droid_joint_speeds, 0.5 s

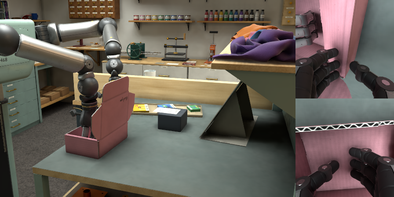R joints 97 13 -116 81 -66 10 68, 572 -60 869, 1 3 -100, -2 100 3, 18, tips 0 -19 142, 23 17 145, 0 17 145, -23 17 145. L joints 102 38 -116 102 -42 1 68, 603 91 931, 28 -39 -88, -1 91 -41, 16, tips 0 18 145, 23 -20 148, 0 -16 146, -23 -16 146. Torso joints 735. Base. Camera 1223 -973 1352, -40 88 -26, 91 41 0

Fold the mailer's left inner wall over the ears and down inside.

[0.00, 0.00, 0.00, 0.00, 0.00, 0.00, 0.00, 0.83, 0.000, 0.000, 0.000, 0.000, 0.000, 0.000, 0.000, 0.000, 0.000, 0.000, 0.000, 0.000, 0.07, -0.48, -0.08, -0.16, -0.45, -0.16, 0.22, 0.80, 0.000, 0.011, 0.000, 0.000, -0.010, -0.003, 0.000, -0.012, 0.000, 0.000, -0.012, 0.000, -0.001, 0.000, 0.000, 0.000]
